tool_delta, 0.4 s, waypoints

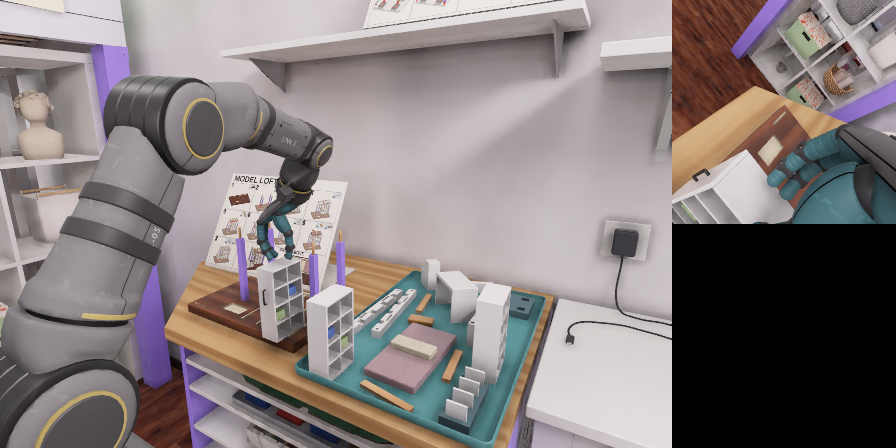R -111 250 732, 16 99 -2, -84 15 53, 28, tips 13 19 104, 20 60 106, 5 60 105. Base. Camera 438, 0 26 97, 100 2 0

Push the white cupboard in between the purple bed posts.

R506496474517492465486t500506500i500492500m500493500 B500500500
